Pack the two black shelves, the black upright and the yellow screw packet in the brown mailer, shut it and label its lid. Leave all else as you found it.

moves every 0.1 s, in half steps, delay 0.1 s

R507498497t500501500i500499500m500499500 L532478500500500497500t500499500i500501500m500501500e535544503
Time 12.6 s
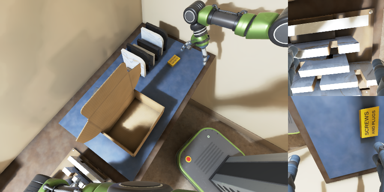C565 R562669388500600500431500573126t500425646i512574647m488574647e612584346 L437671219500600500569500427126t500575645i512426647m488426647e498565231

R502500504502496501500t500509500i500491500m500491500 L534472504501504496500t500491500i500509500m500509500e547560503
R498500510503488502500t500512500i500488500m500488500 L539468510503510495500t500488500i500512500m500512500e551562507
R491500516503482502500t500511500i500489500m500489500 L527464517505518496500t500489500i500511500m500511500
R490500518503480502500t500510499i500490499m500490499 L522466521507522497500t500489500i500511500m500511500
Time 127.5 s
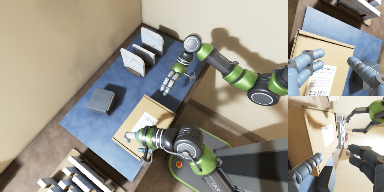C565 R517654326446526420486403479045t500468646i512531647m488530646e615636318 L485650268451587495418456537040t500529646i512472646m488471646e579633200

done
